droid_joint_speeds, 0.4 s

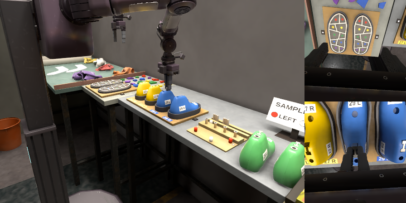R joints 97 35 -114 99 -68 1 -28, 482 -153 130, 4 1 -100, 2 -100 -1, 9. L joints 143 51 -143 98 -79 29 125, 482 359 328, 0 0 -100, 0 -100 0, 110. Torso joints 872. Base. Camera -178 -926 430, 55 76 -35, 81 -59 0

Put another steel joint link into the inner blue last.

[0.00, 0.00, 0.00, 0.00, 0.00, 0.00, 0.00, 0.83, 0.00, 0.00, 0.00, 0.00, 0.00, 0.00, 0.00, 0.00, 0.000, 0.000, 0.000, 0.000]
